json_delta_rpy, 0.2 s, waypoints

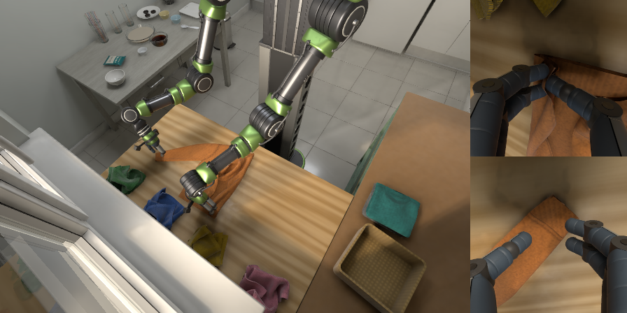R 535 -331 852, 0 0 -100, -5 -100 0, 36, tips 0 -27 145, 12 26 147, -12 26 147. L 623 58 830, -2 42 -91, 4 -91 -42, 0, tips 0 5 142, 12 -8 145, -12 -7 144. Base. Camera 820 407 1833, -40 -35 -85, -57 82 -7

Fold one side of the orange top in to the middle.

{"right": {"position": {"x": -0.7, "y": -0.4, "z": 0.3}, "rotation": {"roll": 0.0, "pitch": -0.5, "yaw": -0.3}, "grip": 0.29, "thumb": {"thumb_x": 0.0, "thumb_y": -0.3, "thumb_z": 0.1}, "index": {"index_x": 0.0, "index_y": 0.0, "index_z": -0.1}, "middle": {"middle_x": 0.0, "middle_y": 0.0, "middle_z": -0.1}}, "left": {"position": {"x": -0.4, "y": -0.8, "z": -0.5}, "rotation": {"roll": 0.1, "pitch": 0.1, "yaw": -0.1}, "grip": 0.02, "thumb": {"thumb_x": 0.0, "thumb_y": 7.6, "thumb_z": 2.6}, "index": {"index_x": 0.0, "index_y": -4.0, "index_z": 0.6}, "middle": {"middle_x": 0.0, "middle_y": -5.0, "middle_z": 1.5}}, "base": {"forward": 0.1, "left": 0.5, "turn_left": 0.0}}
